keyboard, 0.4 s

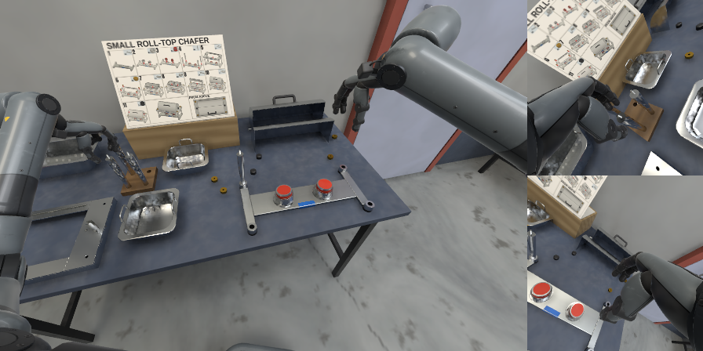R 219 277 487, 0 100 1, -21 -1 98, 69, tips 17 4 124, 27 89 125, 6 89 125, -13 40 66. L -502 417 509, -2 100 0, -29 0 -96, 43, tips 17 -17 124, 26 -77 125, 6 -77 124, -13 -41 66. Base. Camera 602, 0 71 70, 100 0 0

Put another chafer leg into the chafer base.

R> x1 L> f32 x5 thumb 0 -3 0 index 0 1 0 middle 0 1 0
